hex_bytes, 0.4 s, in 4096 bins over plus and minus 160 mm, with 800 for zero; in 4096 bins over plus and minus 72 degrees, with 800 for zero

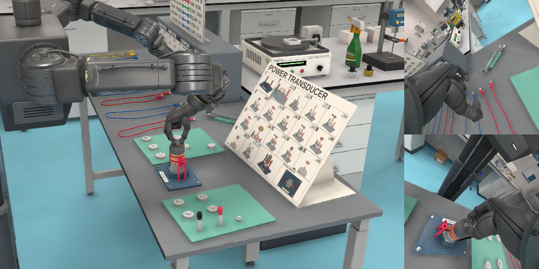R -59 629 1353, -2 100 0, -100 -2 2, 9, tips 13 28 105, 20 49 106, 5 50 106, -8 34 53, -17 32 48. L -94 571 1740, 0 100 -1, -75 -1 -66, 32, tips 12 -9 91, 13 -70 91, 6 -37 62, -8 -34 55, -18 -33 50. Base. Camera 753, 1 41 91, 100 -2 0

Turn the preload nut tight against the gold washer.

7FB8018078077F3C06FFF7F480580B8008008008008008008018017DD7FB8097D9800800800800800800992800800800800800800800800800800800800800800800800800800
